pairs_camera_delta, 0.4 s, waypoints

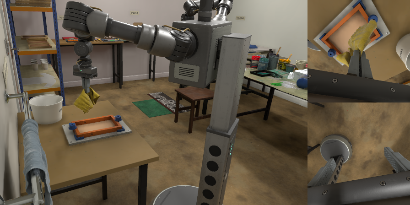R 220 -375 1757, -5 93 37, 49 -31 82, 110. L -336 -62 1230, -4 93 37, -92 -18 36, 2. Base. Camera 643, 4 -93 -37

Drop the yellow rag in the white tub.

R: position x=-1 y=+0 z=+0 rotation rx=-0.1 ry=+0.0 rz=+0.0 | L: position x=-78 y=-15 z=+17 rotation rx=+0.2 ry=-5.7 rz=-2.3 grip=-2 | base forward=+0 left=+0 turn_left=+0.0
